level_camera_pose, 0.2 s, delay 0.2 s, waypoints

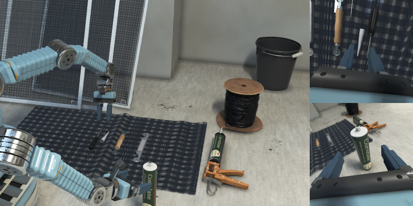R -38 922 1229, 58 34 74, 79 0 -62, 94. L -207 1020 1836, -1 94 -35, -98 7 21, 35. Camera 1119, 1 45 89, 100 -3 0
R490731557558534574579500438094 L448755709499594465402507521035

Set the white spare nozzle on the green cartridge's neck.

R492731559 L448756708
